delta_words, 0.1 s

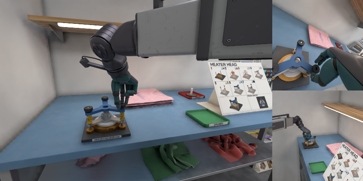R -50 171 445, 0 100 -1, 31 1 95, 34, tips 15 23 122, 23 71 123, 7 73 123, -8 30 76, -17 31 67. Base. Camera 291, 1 26 96, 100 -2 0

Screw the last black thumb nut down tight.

R right 0 ccw 30 close 1t500500500i500500500m500499500r500501501l500501503 B500500500
